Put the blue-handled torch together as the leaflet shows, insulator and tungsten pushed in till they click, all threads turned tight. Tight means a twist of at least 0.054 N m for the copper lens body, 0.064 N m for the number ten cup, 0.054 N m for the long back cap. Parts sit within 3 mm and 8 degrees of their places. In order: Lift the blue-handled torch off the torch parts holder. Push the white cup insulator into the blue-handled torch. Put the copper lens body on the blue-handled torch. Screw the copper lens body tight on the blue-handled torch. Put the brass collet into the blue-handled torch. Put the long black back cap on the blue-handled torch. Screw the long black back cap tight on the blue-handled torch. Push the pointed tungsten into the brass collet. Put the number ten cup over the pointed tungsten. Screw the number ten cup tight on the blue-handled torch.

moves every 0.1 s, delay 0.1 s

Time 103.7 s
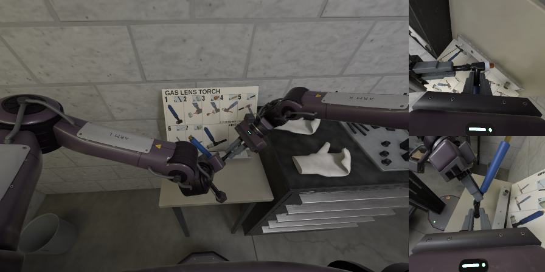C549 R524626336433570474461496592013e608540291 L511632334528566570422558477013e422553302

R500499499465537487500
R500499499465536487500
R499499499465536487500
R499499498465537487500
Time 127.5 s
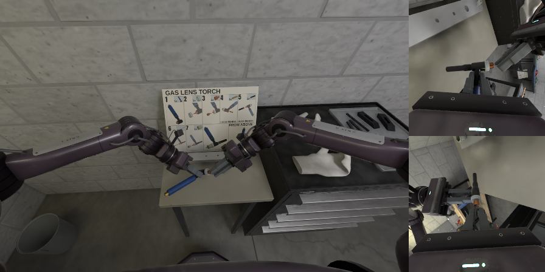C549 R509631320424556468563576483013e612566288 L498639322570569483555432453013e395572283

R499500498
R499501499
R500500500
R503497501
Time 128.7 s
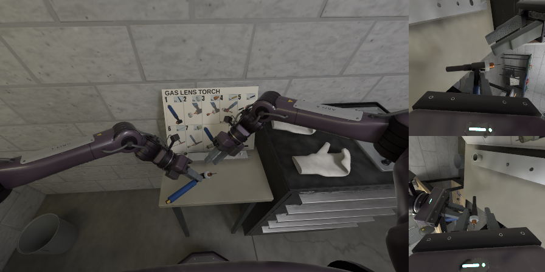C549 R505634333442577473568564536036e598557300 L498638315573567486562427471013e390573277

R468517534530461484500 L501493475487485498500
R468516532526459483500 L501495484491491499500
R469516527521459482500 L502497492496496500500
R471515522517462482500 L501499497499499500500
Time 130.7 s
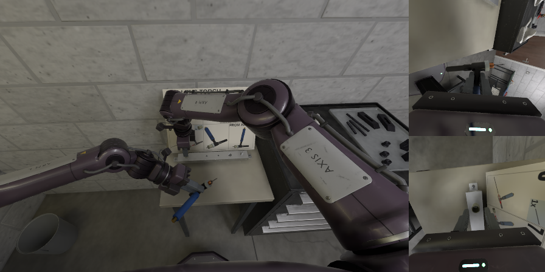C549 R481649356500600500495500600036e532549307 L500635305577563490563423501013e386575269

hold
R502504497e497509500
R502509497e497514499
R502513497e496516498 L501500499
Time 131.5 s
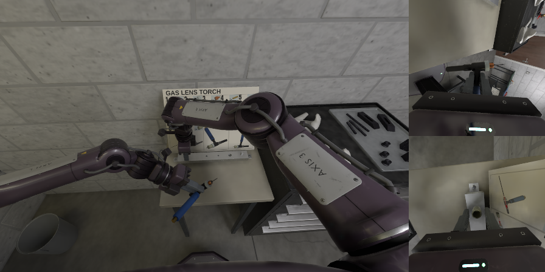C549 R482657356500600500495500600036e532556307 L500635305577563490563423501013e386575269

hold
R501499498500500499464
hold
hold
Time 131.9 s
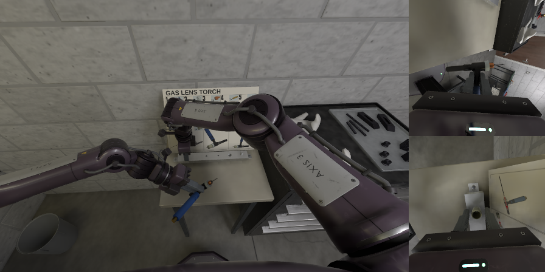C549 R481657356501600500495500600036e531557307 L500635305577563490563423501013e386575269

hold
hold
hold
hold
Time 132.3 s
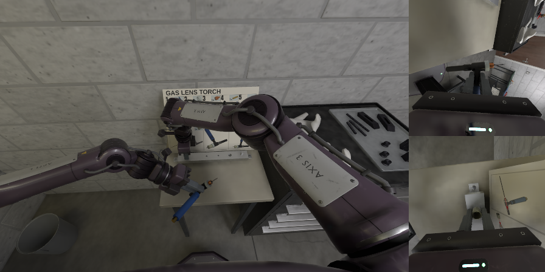C549 R482657356501600500495500600021e530557307 L500635305577563490563423501013e386575269

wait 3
R502496498
R503492498500499501500
R507487498500498503500
R513483496500496505500
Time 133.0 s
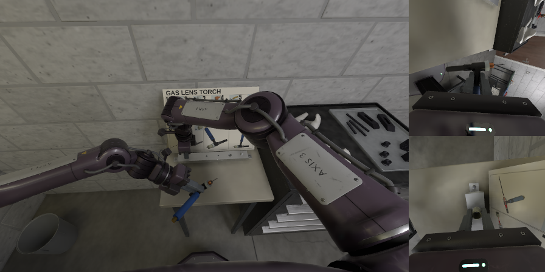C549 R482655356500600500494500600020e532556307 L500635305577563490563422501013e386575269

R522481491499492510500
R529480486498488515500
R533477478498486518500
R534474470498485519500
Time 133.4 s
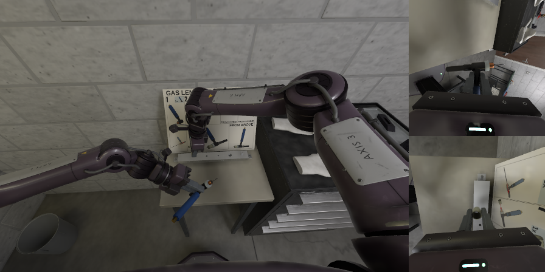C549 R490648353486599498483499598020e555548312 L500635305577563490563422501013e386575269

R532471463500485520500
R530470457501485521500
R529469453502485521500
R530468451503485521500
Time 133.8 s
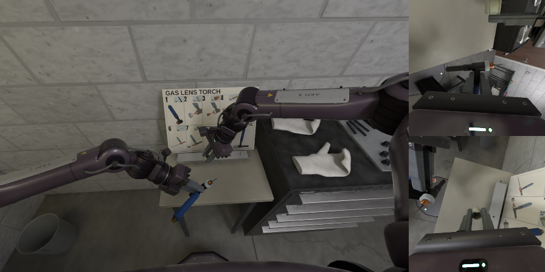C549 R505634335455589492460488591020e591543304 L499635305577563490563423501013e385575269

R527470452503486520500
R524474455503488519500
R514485467503492514500
R502497479502495508500
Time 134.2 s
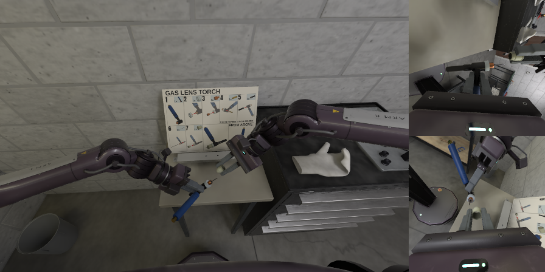C549 R516622317434574487450470581020e617545283 L499635305577563490563423501013e385575270

R492507488500497503500
R488512494
R488512497
R491509497
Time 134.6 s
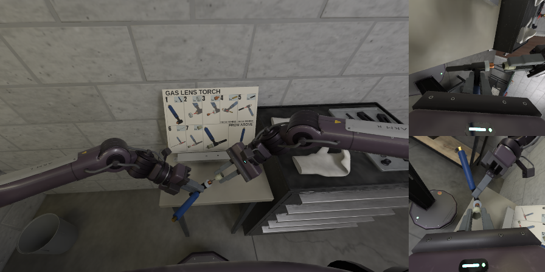C549 R513625312431571485449467579020e620548280 L499635305577563490563423502013e385575269

R494505497
R497503498
R498501498
hold
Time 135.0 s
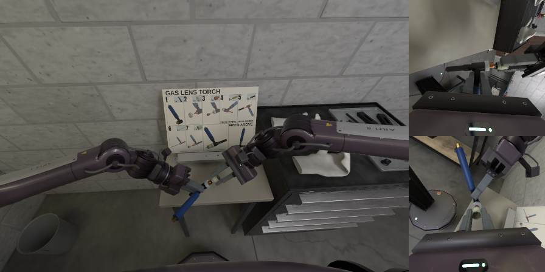C549 R510628312431571485449467579020e618549283 L499635305577563490563423501013e385575270

hold
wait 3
R499500499
hold
hold
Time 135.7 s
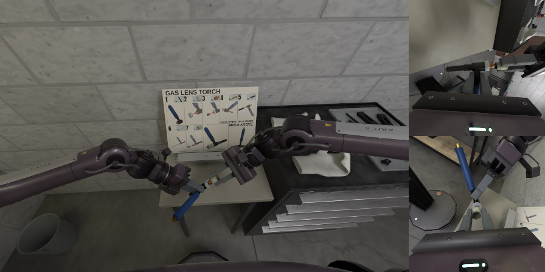C549 R510628312431571485449467579020e617549283 L499635305577563490563423501013e385575270

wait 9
R500500499
R500501499
R499502499
R498503499
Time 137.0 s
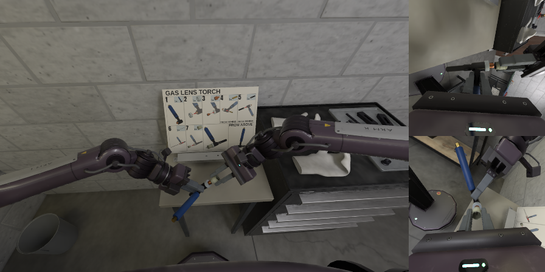C549 R510628312431571485449467579020e617549283 L499635305577563490563423501013e385575269

R497503499
R497503499e495499505
R497502499e495498505
R498502498
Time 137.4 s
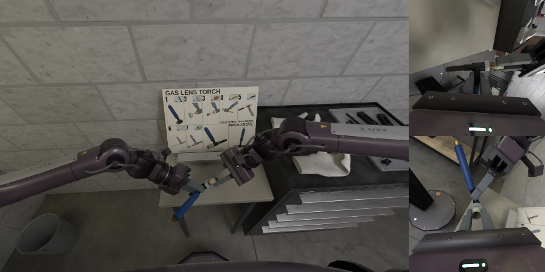C549 R509630312431571485449467579020e616550284 L499635305577563490563423501013e385575269

hold
hold
R500499499
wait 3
R499500499500500500506
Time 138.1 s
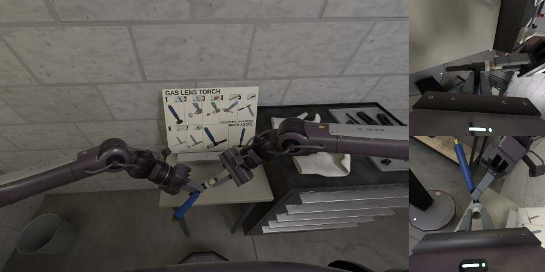C549 R508630312431571485449467579020e616549285 L499635305577563490563423501013e385575269

R498501499
R497502498
R498501498498502499500
R499501498484516496500
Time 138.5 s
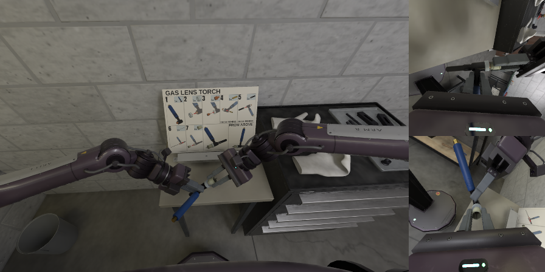C549 R507631312431571485449467580021e615550286 L499635305577563490563423502013e385575269

R499500499470530493500
R500500499464537492500
R500500499463539492500 L501498499500500500500
R500500498463539492500
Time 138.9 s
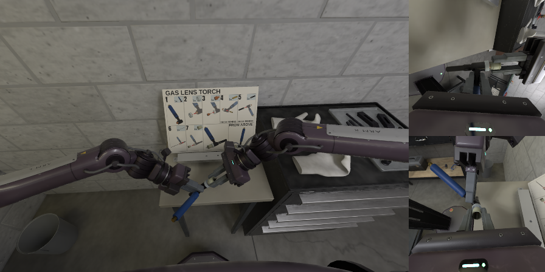C549 R507631311431571485490512599021e616552285 L499635305577563490563423502013e385575269

R499500499463538492500e499504502
R499500499463538491500
R499500499463538491500
R499501499464539491500
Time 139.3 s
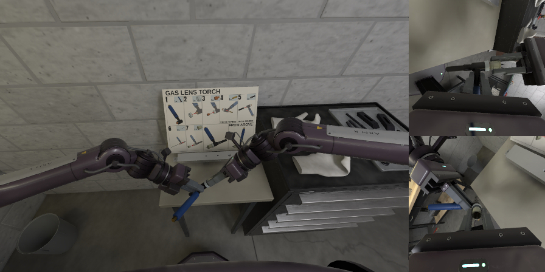C549 R507631311431571484545559567021e616555285 L499635305577563491564423502013e385575269

R500501499464539491500
R500501499464539492500
R500501500463539491500
R500500500463538491500e498505502
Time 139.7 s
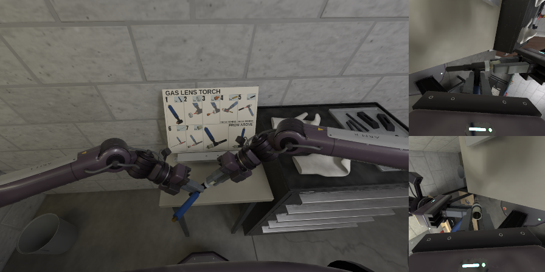C549 R507631311431570485572569492021e617558284 L499635305577563490564423502013e385575270

R500501500463538491500
R500501499463539491500
R500501499463539491500e499503501
R500501499463538491500
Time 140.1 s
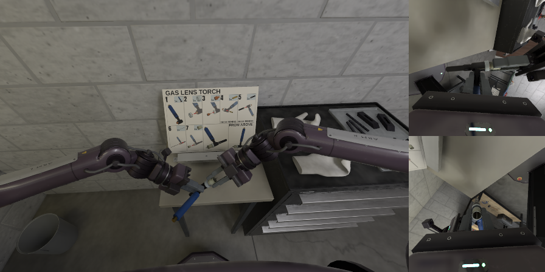C549 R507631311431570485553535423021e617561283 L499635305577563490564423502013e385575270

R500501499463538491500
R500501499463538491500
R500501499463539491500
R500501499463539491500
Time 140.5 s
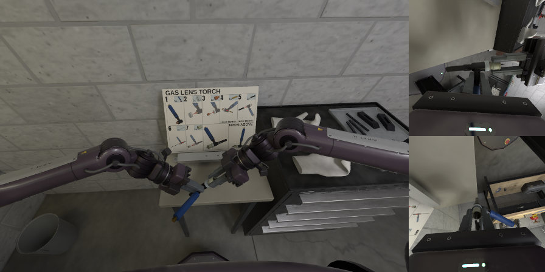C549 R507631311431571484500478402021e617563283 L499635305577563490564423502013e385575270

R500501499463538492510
R500501499463538492509e499505500
R500501499466536492500
R500500499479523495500
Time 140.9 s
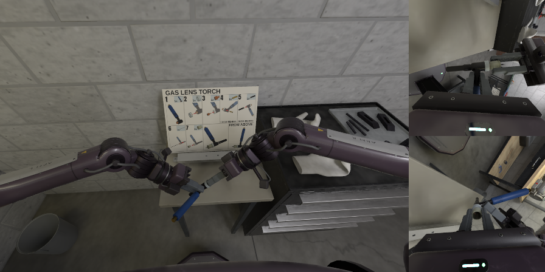C549 R507631311431570484448436444025e617566282 L499635305577563490564423501013e385575270

R500500499493508498500
R500499499
hold
hold
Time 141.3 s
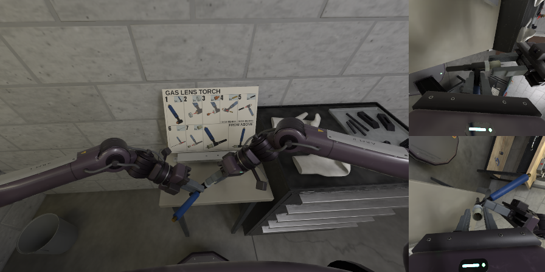C549 R507631311431571485439432459030e617566282 L499635305577563490563423502013e385575269

R500499499500500500500
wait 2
R500500499516484503500
R500500499532467507500
R500499499537462508500e499494503
R500499499537462508500
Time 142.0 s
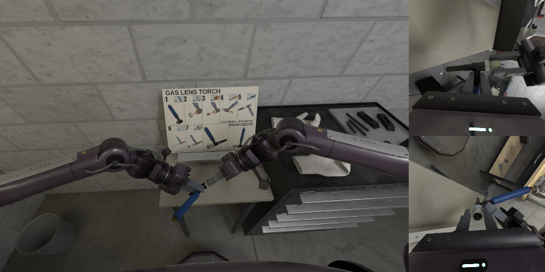C549 R507631311431571485456442431030e617566282 L499635305577563490563423502013e385575269

R500499499538461508500
R500500499538461508500e498493504
R500500498537461508500
R500499499537462508500
